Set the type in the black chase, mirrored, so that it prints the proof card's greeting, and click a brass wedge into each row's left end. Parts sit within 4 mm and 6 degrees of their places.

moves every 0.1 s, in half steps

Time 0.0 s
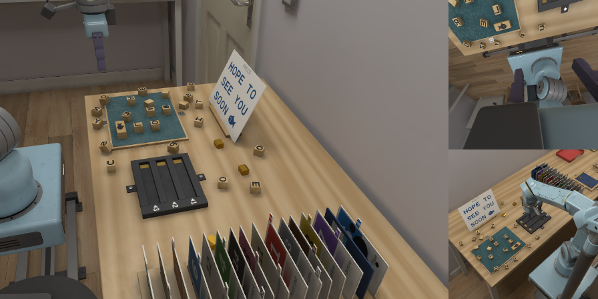C535 R435593466499600500531500405072e360525438

hold
R500504500
R500518500e500518500
R500534500e500536500
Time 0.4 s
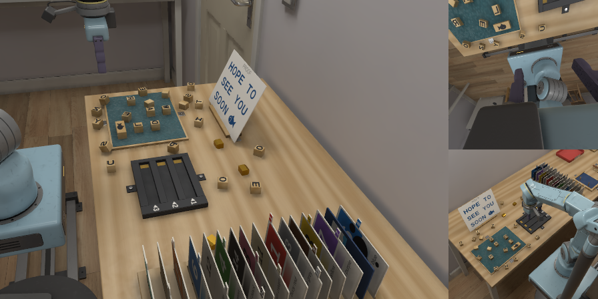C535 R435595466500600500531500405072e360526438

R500546500e500544500
R500552500e503542499
R500550500e503542499
R500542500e500542500
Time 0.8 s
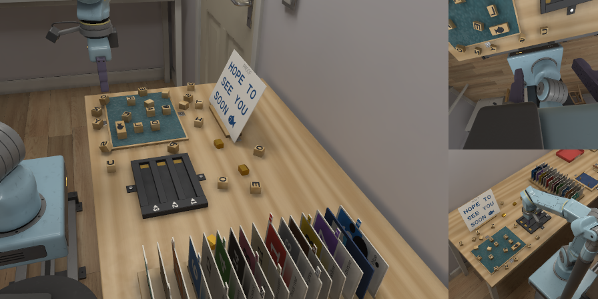C535 R435607466499600500531500405072e360535438

R500540500e499542502
R500534500e497542501
R500522500e496538500
hold
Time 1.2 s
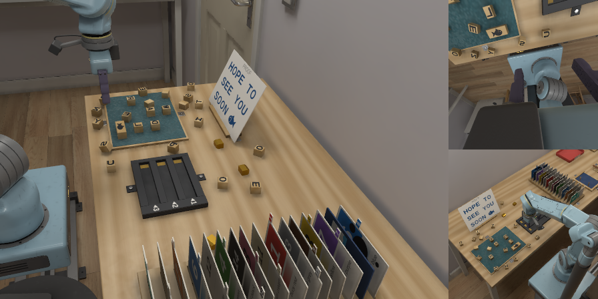C535 R435613466499600500531500405072e360544438

hold
hold
hold
R500502500
R505504504500502500462
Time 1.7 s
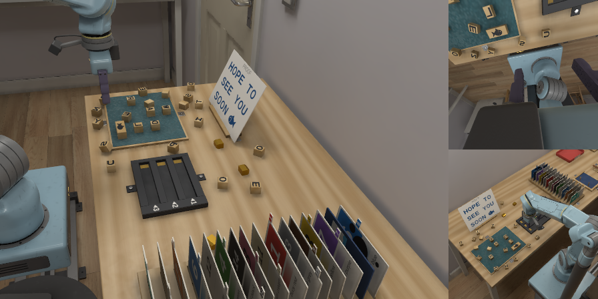C535 R435613466499600500531500405072e360545438

R515510511500504500500
R531520523500510500500
R552532539500516500500
R567540550500520500500
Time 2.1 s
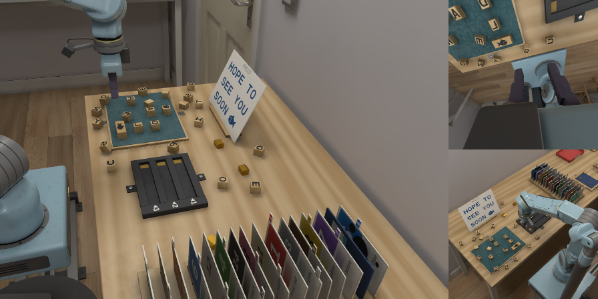C535 R442617471499600500524500403034e371543436

R574544554500524500500
R574544556501524498500
R576546559501524498500
R583550564501526498500
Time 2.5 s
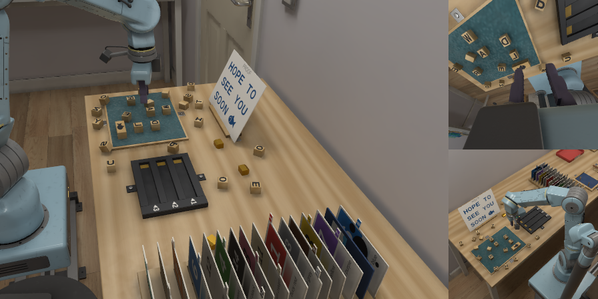C535 R458627483500600500506500400034e404545430

R587550564503526499500
R585550565503526499500
R584550562500528500500
R578550560500526500500
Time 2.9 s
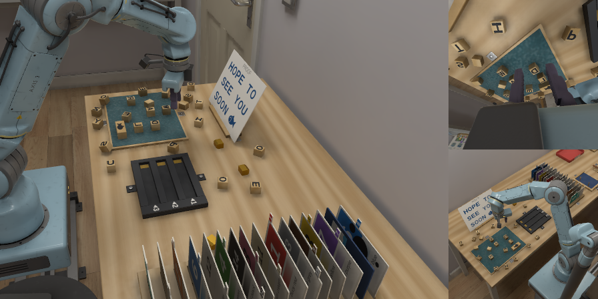C535 R477639497499600500486500401034e430556437

R567546550501522498500
R554542540501516498500
R537534526500510500500
R520526514500506500500
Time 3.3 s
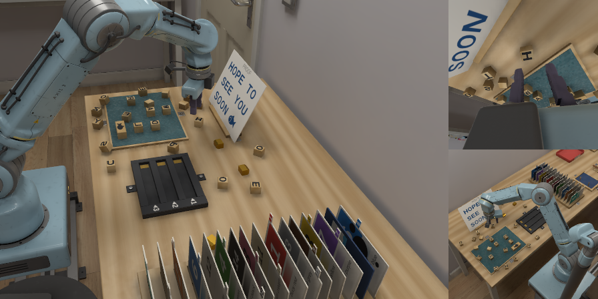C535 R489648506499600500473500404034e442566445

R506514505
R502504501
hold
hold
hold
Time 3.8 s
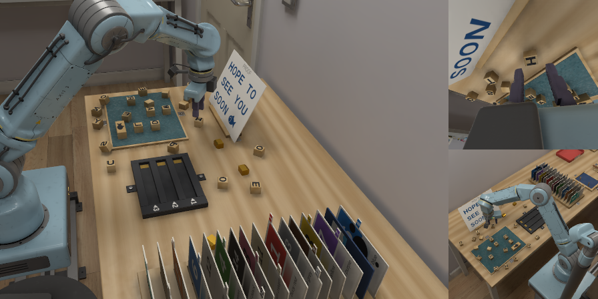C535 R490650507500600500472500404034e444567446

R500514500498500499500
R502530501
R502538501
R501534498
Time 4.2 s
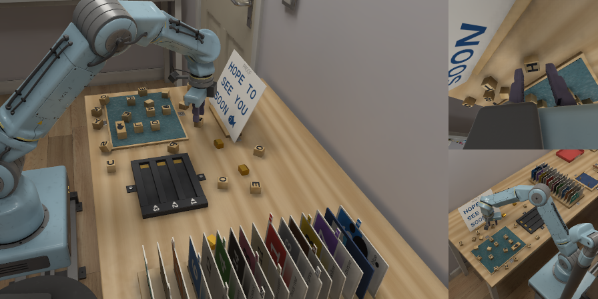C535 R490655507500600499472499404034e445569447

R498522499
R500510500
hold
hold
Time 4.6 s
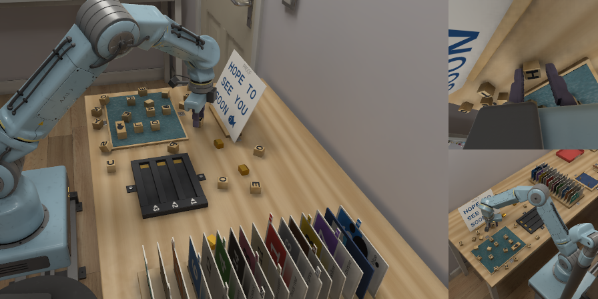C535 R490659507500600499472500404034e446570448

hold
R500500500500500500485
hold
hold
hold
